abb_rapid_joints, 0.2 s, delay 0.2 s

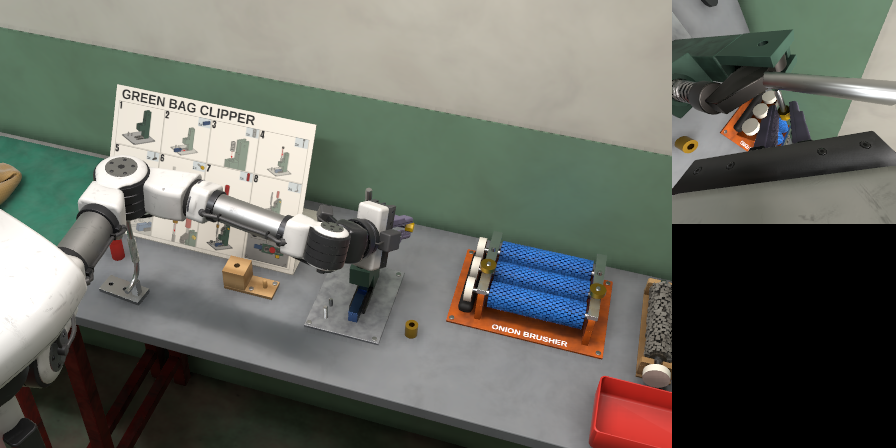R joints -28 87 94 107 -22 -72 -7, 873 -236 186, 89 -12 -43, 45 15 88, 16. Torso joints 604. Base. Camera -159 -794 1291, 60 41 -69, 57 -82 1
MoveAbsJ [-28.1,87.2,94.1,107.4,-22.1,-72.1,-6.6], vmax, fine, tool0;
g_MoveTo 16.4;
Set_torso [604.3];
Set_base [0.0,0.0,0.0];

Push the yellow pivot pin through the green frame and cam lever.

MoveAbsJ [-29.1,87.1,94.4,107.7,-22.0,-71.0,-6.2], vmax, fine, tool0;
g_MoveTo 0.2;
